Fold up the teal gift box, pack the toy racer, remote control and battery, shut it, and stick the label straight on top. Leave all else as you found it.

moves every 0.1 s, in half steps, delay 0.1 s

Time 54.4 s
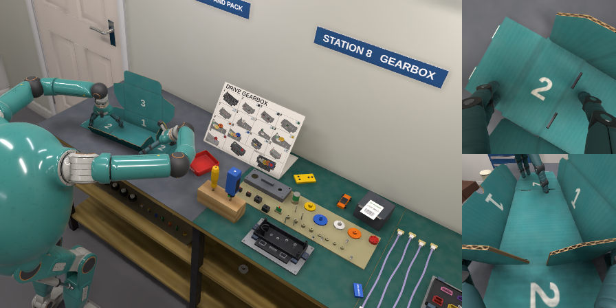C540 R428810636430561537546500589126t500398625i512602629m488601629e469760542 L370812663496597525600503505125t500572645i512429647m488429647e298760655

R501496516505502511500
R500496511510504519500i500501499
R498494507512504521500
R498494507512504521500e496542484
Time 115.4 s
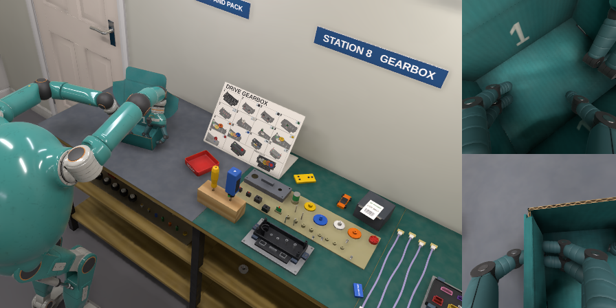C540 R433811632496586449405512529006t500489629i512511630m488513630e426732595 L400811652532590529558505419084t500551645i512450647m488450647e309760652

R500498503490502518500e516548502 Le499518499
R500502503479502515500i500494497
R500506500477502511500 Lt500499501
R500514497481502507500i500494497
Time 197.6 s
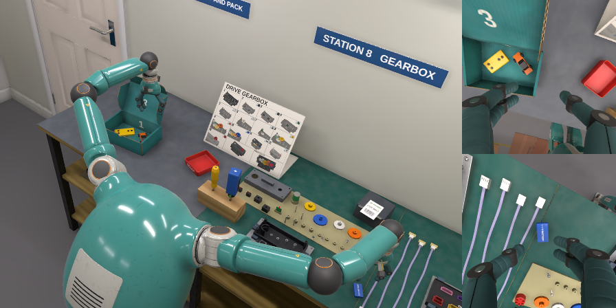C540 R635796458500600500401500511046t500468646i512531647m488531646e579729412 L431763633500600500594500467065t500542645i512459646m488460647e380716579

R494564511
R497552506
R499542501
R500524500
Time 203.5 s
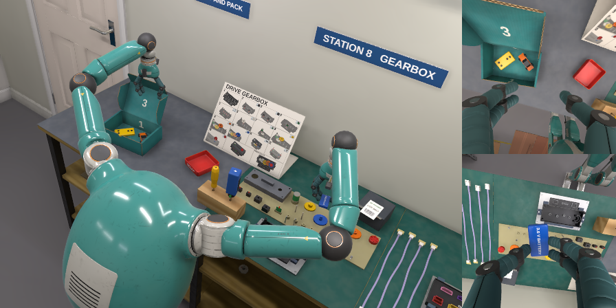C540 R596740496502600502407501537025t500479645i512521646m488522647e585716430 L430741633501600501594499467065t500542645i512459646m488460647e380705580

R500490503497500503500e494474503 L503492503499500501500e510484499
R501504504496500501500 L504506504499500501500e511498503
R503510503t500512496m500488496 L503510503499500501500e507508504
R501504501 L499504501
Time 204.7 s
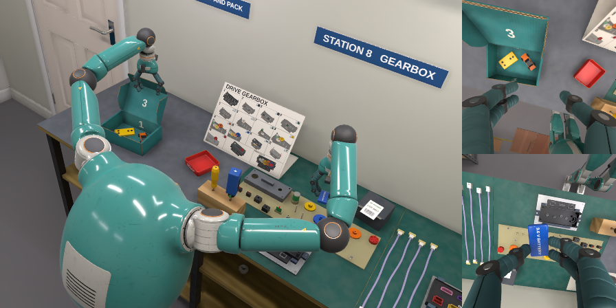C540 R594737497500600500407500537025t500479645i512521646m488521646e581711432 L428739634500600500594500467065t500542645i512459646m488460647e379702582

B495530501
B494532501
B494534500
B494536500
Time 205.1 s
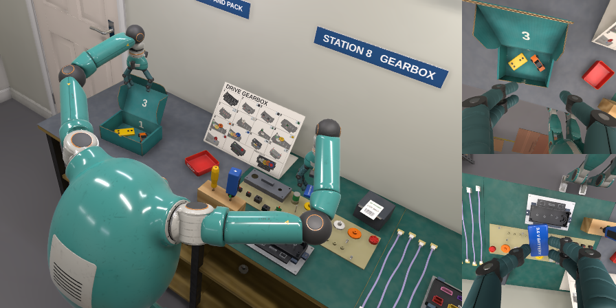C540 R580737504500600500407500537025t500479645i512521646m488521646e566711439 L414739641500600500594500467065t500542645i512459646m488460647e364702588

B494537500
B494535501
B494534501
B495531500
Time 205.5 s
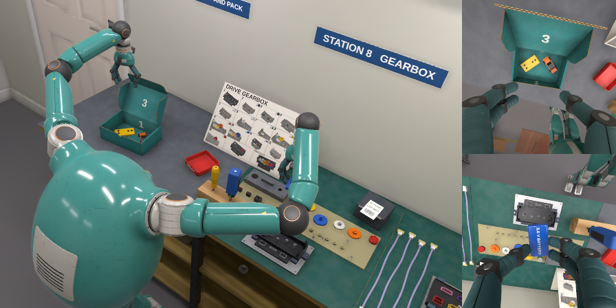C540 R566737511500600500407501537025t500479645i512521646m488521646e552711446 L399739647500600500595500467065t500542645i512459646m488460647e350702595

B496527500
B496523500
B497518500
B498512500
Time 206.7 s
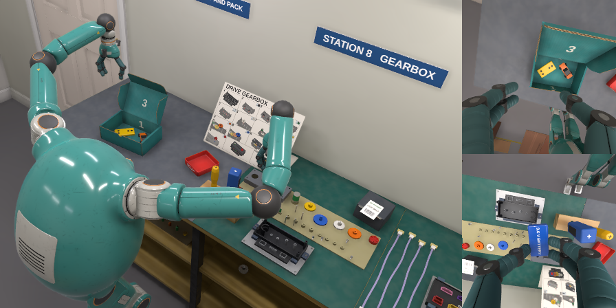C540 R550737526500600500407500537025t500479645i512521646m488521646e538711463 L383739663500600500595500468065t500542645i512459646m488460647e335702612

B526534500
B528536501
B528536501
B528536500
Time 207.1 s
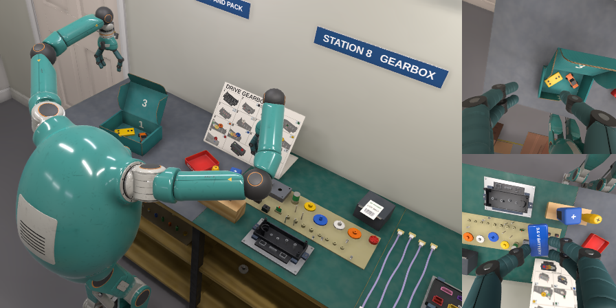C540 R544737544500600500407500536025t500479645i512521646m488521646e532711481 L377739681500600500595500468065t500542645i512459646m488460647e329702630

B527534500
B526533500
B523529501
B520525501
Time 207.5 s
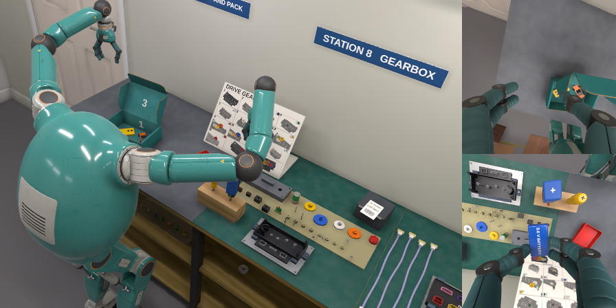C540 R539737560500600500407500536025t500479645i512521646m488521646e527711494 L372739696500600500595500468065t500542645i512459646m488460647e324702643

B516521500
B512516500
B508510500
hold
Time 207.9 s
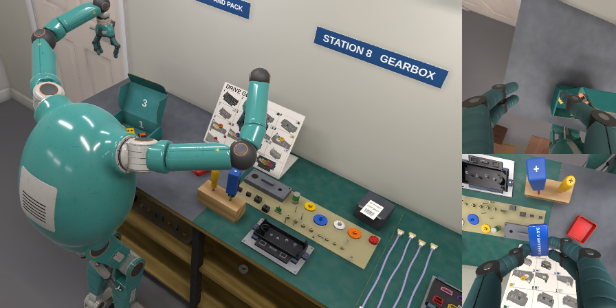C540 R535737573500600500407501536025t500479645i512521646m488521646e523711507 L368739708500600500595500468065t500542645i512459646m488460647e320702655

hold
R501500496501500501500
hold
hold
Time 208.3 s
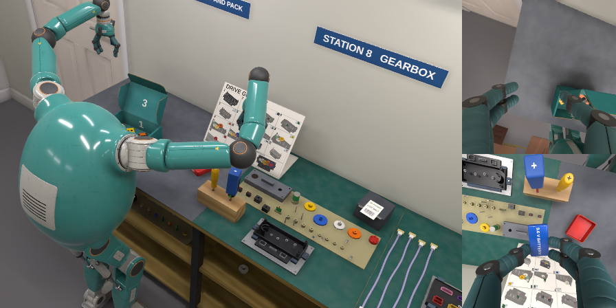C540 R535737572500600500407500536025t500479645i512521646m488521646e523711507 L368739708500600500595500468065t500542645i512459646m488460647e320702655

hold
hold
hold
hold
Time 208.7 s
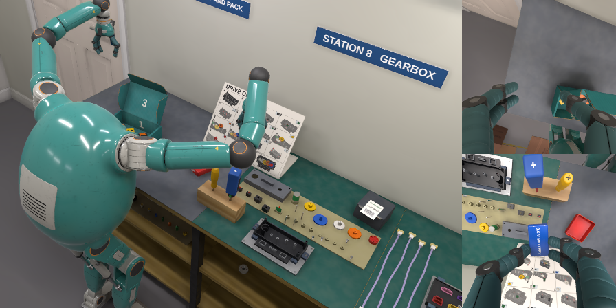C540 R535737573500600500407500536025t500479645i512521646m488521646e523711507 L368739709500600500595500468065t500542645i512459646m488460647e320702655

hold
R459516520e497484500
R416532539501502499500e497480506
R393540548
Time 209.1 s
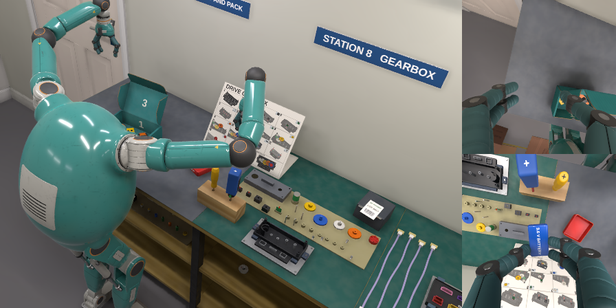C540 R527740577500600500407500537025t500479645i512521646m488521646e523709508 L368739709500600500595500468065t500542645i512459646m488460647e320702655

R389542549503502500500
R386544552501502501500
R386546552501504501500
R384546553
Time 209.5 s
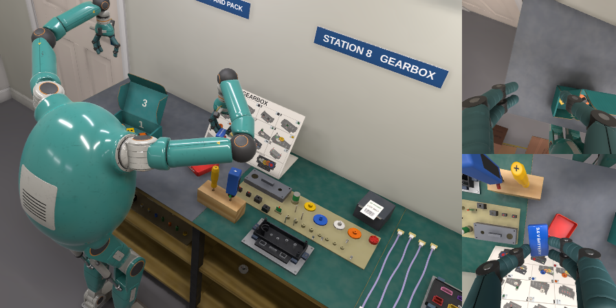C540 R503750588501600501408501539025t500479645i512521646m488521646e524713519 L368739709500600500595500468065t500542645i512459646m488460647e320702655

R383546552503502500500
R383544552503502500500e484522596
R386544552e474520600
R383546552501502501500
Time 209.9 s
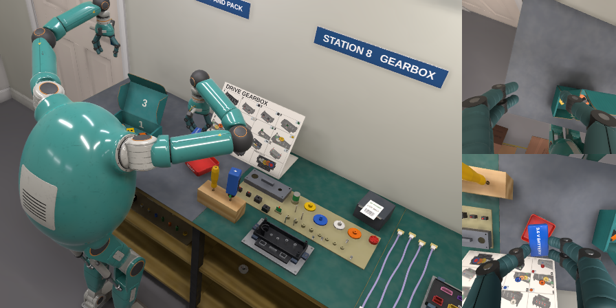C540 R478760599502600502408501540025t500479645i512521646m488521646e521718540 L368739709500600500595500468065t500542645i512459646m488460647e320702655

R384546550503504500500
R384548550
R386544552
R384544550501502499500
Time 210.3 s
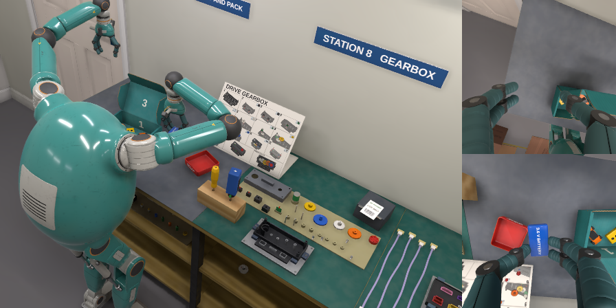C540 R454769610502600503409500541025t500479645i512521646m488521646e510725563 L368739709500600500595500468065t500542645i512459646m488460647e320702655

R384546550503504500500
R386546549
R386546549503502500500
R387544550
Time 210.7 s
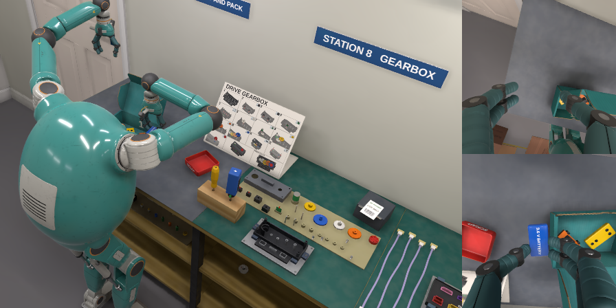C540 R433778620502600504410500543025t500479645i512521646m488521646e497729577 L368739709500600500595500468065t500542645i512459646m488460647e320702655

R392542549503502500500e401512556
R396542545503502500500
R404538542503502500500
R442522526
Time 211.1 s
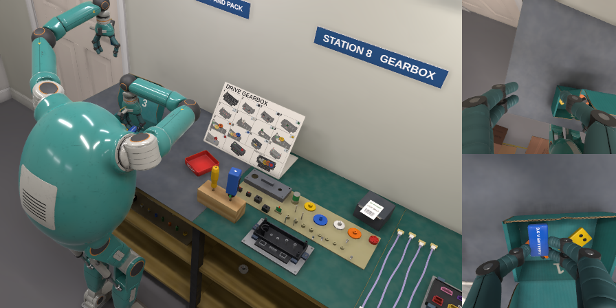C540 R407788632503600505411501545025t500479645i512521646m488521646e470733592 L368739709500600500595500468065t500542645i512459646m488460647e320702655

R481506510
hold
hold
hold
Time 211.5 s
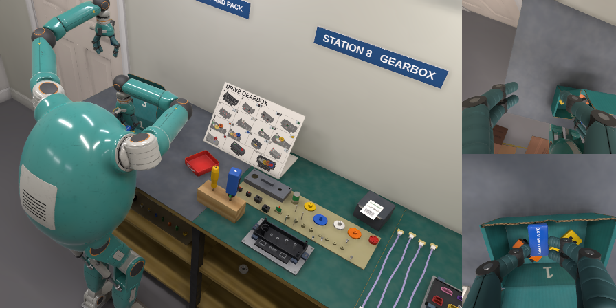C540 R405789633503600506411500545025t500479645i512521646m488521646e467734593 L368739709500600500595500468065t500542645i512459646m488460647e320702655

Rt500511497i500489496
hold
R501498499
hold
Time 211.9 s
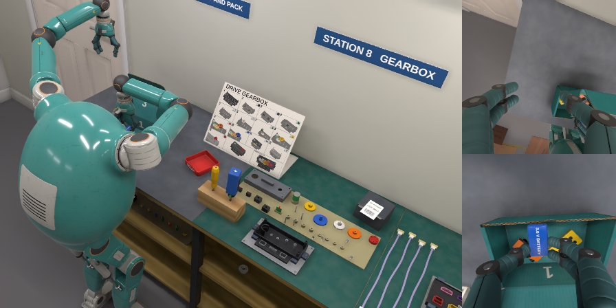C540 R405789633503600506411500545025t500478646i512520646m488520646e467734593 L368739709500600500595500468065t500542645i512459646m488460647e320702655

hold
hold
R501528504496500501500t500513496i500491497m500490497
R503556509493500504500
R503566509493502504500
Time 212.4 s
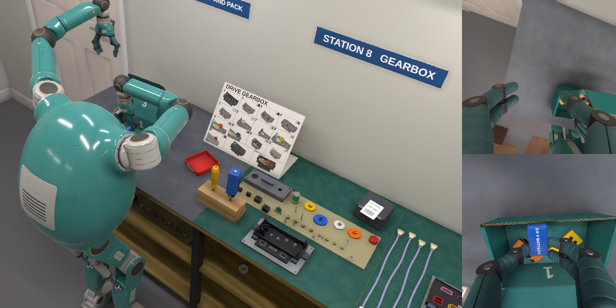C540 R405791633503600505411500545025t500478646i512520646m488520646e467735593 L368739709500600500595500468065t500542645i512459646m488460647e320702655

R503562506
R500552500i500489497m500493498
R500542500
R500532500
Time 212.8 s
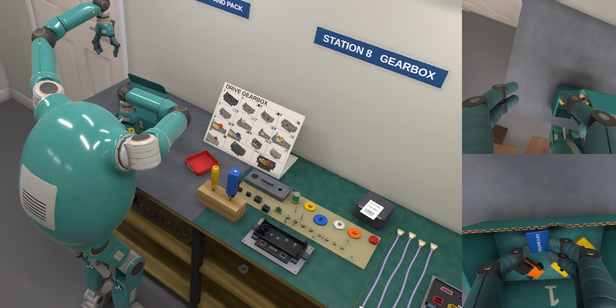C540 R405805634501600501411500546023t500479646i512521646m488518646e466744591 L368739709500600500595500468065t500542645i512459646m488460647e320702655

R500526500
R500514500
hold
hold
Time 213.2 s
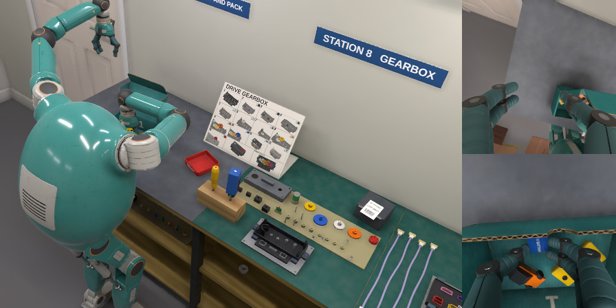C540 R405808634500600502411499546023t500479646i512520646m488517645e465745591 L368739708500600500595500468065t500542645i512459646m488460647e320702655

hold
Rt500510497i500493498m500496499
Rt500504499i500498499m500499500
R501506499t500499500i500501500m500501500
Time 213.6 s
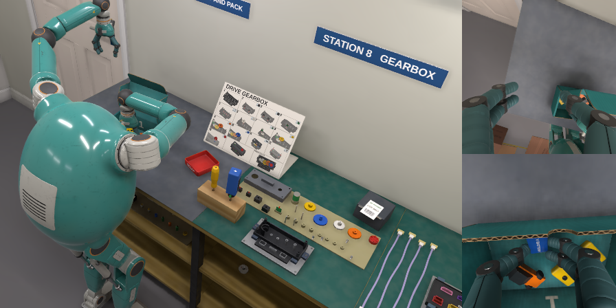C540 R405808634500600502411499546023t500478646i512520646m488517644e466745591 L368739708500600500595500468065t500542645i512459646m488460647e320702655

R501502499t500498500i500502500m500502501
R500482500t500497500i500504500m500504501
R500458500t500496500i500505500m500505501
R500442500t500494499i500507500m500509501e505462509
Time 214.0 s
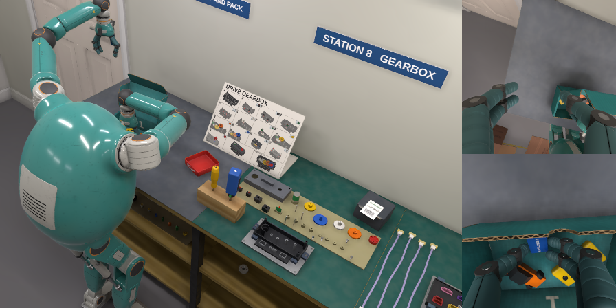C540 R405807634500600502411500546028t500476646i512522646m488518645e466744591 L368739709500600500595500468065t500542645i512459646m488460647e320702655

R499440499m500508501
R497436494504500496500m500506501
R496434490509500495500i500501501
R496456493m500502501
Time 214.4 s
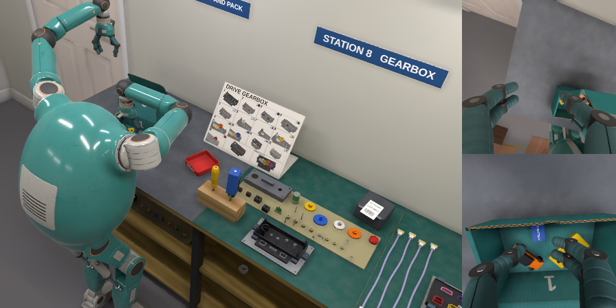C540 R405794634502600503411500546041t500470645i512528646m488527646e467737593 L368739709500600500595500468065t500542645i512459646m488460647e320702655

hold
R500500500500500500500
hold
hold
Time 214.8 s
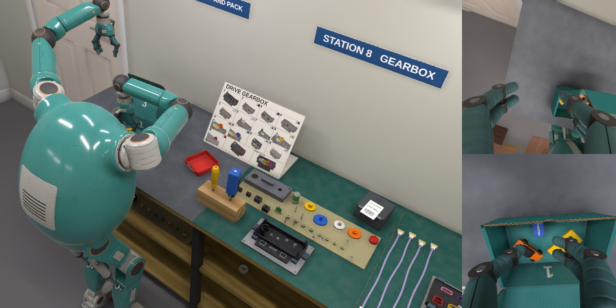C540 R405789633503600506411500546042t500470645i512529647m488529647e467734593 L368739709500600500595500468065t500542645i512459646m488460647e320702655

R500528500496500501500
R501556501493500504500
R501564501493500504500
R503558500
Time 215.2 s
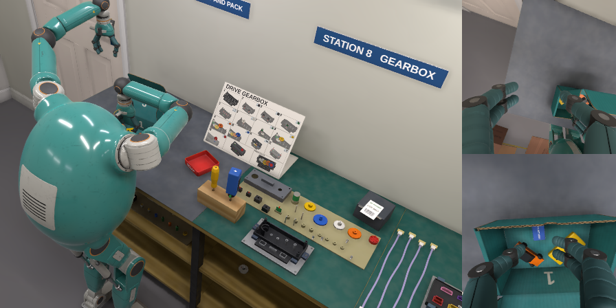C540 R405794633502600503411500546042t500470645i512529647m488529647e467737593 L368739709500600500595500468065t500542645i512459646m488460647e320702655

R500552500
R500546500
R500538500
R500528500
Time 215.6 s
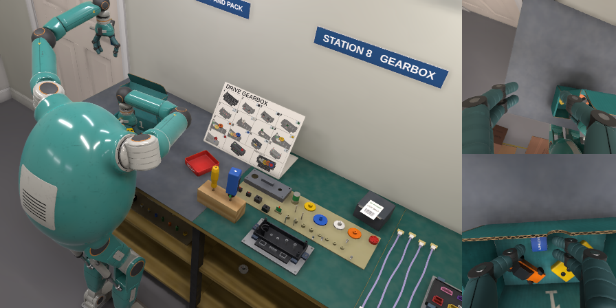C540 R405806633501600502411500546042t500470645i512529647m488529647e466744591 L368739709500600500595500468065t500542645i512459646m488460647e320702655

R500514500
R500504500
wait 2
Rt500505500i500494500m500495500
hold
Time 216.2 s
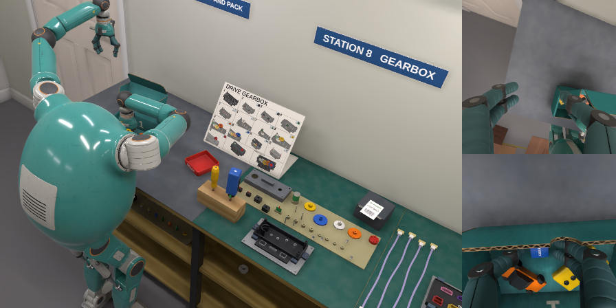C540 R405810633501600502411500546042t500470645i512529647m488529647e466746591 L368739709500600500595500468065t500542645i512459646m488460647e320702655

Rt500505500i500494500m500494500
Rt500505500i500494500m500494500
Rt500505500i500494500m500494500
Rt500505500i500494500m500494500
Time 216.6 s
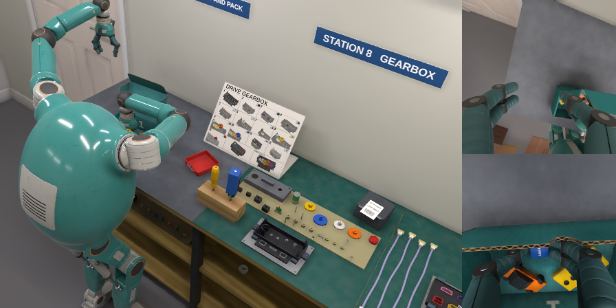C540 R405810633501600502411500546028t500476645i512521647m488522647e466746591 L368739709500600500595500468065t500542645i512459646m488460647e320702655

Rt500502499i500498499m500498499
Rt500505498i500496498m500496498
Rt500508497i500494497m500494497
Rt500509497
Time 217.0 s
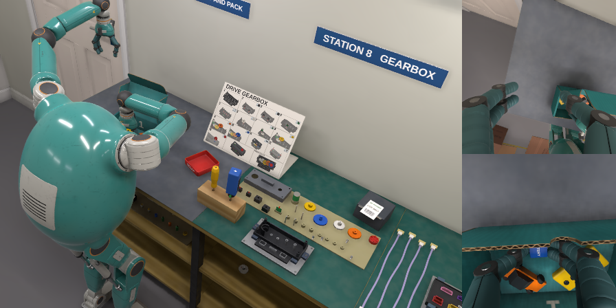C540 R405810633501600502411500546026t500477645i512520647m488521647e466746591 L368739709500600500595500468065t500542645i512459646m488460647e320702655

Rt500509497i500494498m500494498
hold
hold
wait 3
R503498506
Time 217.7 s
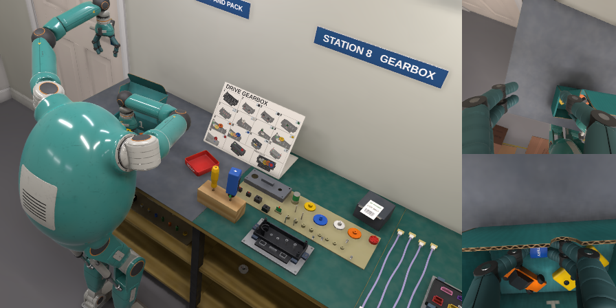C540 R405810633501600502411500546026t500477645i512520646m488520646e466746591 L368739709500600500595500468065t500542645i512459646m488460647e320702655

R504496510
R507498513
R505502511
R504504507
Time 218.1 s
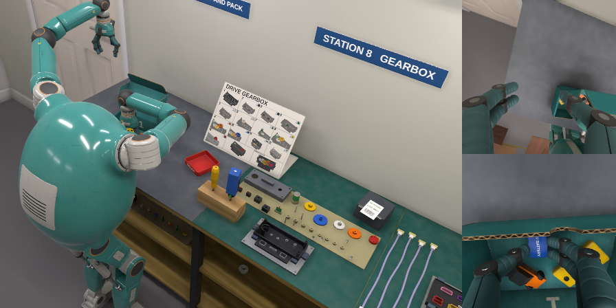C540 R406809635501600502411500546026t500477645i512520646m488520646e466745591 L368739709500600500595500468065t500542645i512459646m488460647e320702655

hold
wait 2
R500498500t500504499i500497499m500497499
Rt500499500i500499500m500499500
R500498500t500498500i500501500m500501500
